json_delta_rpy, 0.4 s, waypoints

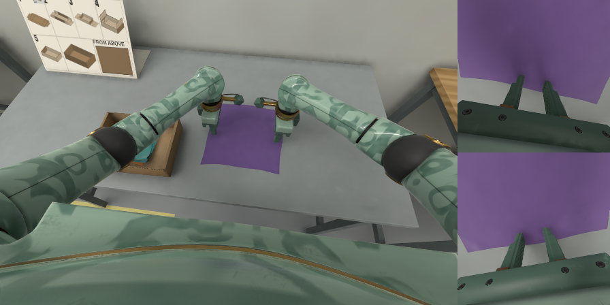R 507 -118 805, 0 0 -100, 100 0 0, 34. L 512 107 806, 0 -1 -100, -100 2 0, 34. Base. Head 7 63. Camera 113 8 1399, 45 5 -89, 12 -99 0

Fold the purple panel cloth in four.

{"right": {"position": {"x": -5.9, "y": 0.0, "z": -11.8}, "rotation": {"roll": -0.3, "pitch": 0.0, "yaw": -0.3}}, "left": {"position": {"x": -5.4, "y": -0.7, "z": -12.3}, "rotation": {"roll": 0.5, "pitch": 0.1, "yaw": 0.5}}}
